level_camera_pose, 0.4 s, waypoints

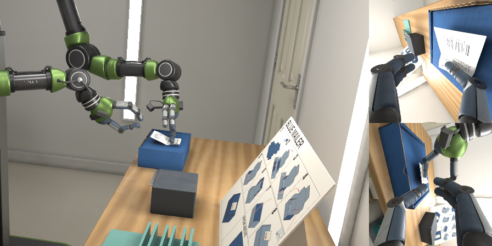R -122 372 1294, 95 27 15, 27 -96 -3, 12, tips 0 -14 145, 12 15 147, -12 14 146. L -9 394 1282, 5 52 -85, 19 83 52, 60, tips 0 38 145, 12 -39 147, -12 -39 147. Base. Camera 503, 3 27 96, 100 -9 0
R469593574595527515527404497012t500500500i500500500m500500500 L498599571505552415519583552060t500500500i500500500m500500500 B500500500

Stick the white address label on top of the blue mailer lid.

R457591568595527515527404497014t500498501 L497602571504551414517584551095t500535495
